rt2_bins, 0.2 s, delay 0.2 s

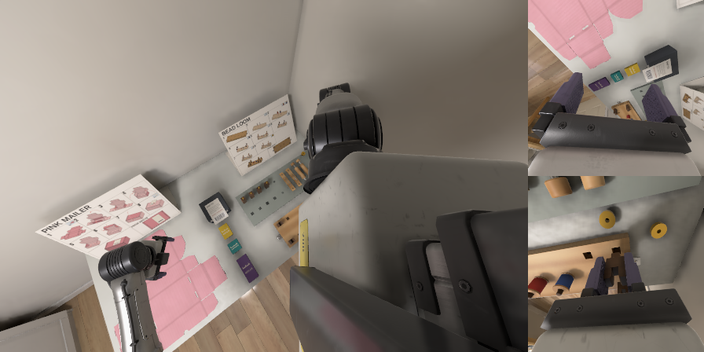R -158 -359 72, 0 0 -100, -78 -63 0, 27. L 497 5 328, 0 0 -100, 0 -100 0, 94. Base. Head -86 69. Camera 164 -56 975, 3 -36 -93, -100 -7 0

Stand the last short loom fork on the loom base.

0 128 128 126 128 128 128 252 128 128 128 128 128 128 0 128 128 128 128 128
